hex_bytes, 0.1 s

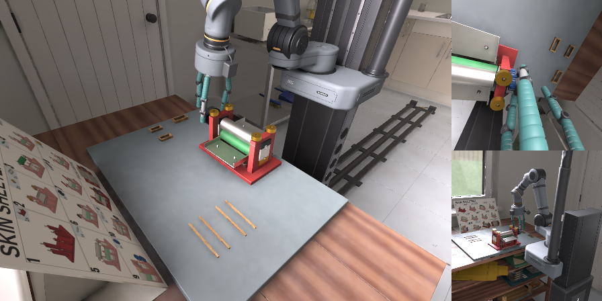R -43 355 678, -12 99 12, -97 -8 -24, 74. Base. Camera 467, 2 60 80, 100 -3 0

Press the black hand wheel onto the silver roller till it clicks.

7FB8037E08008008006C4800800800
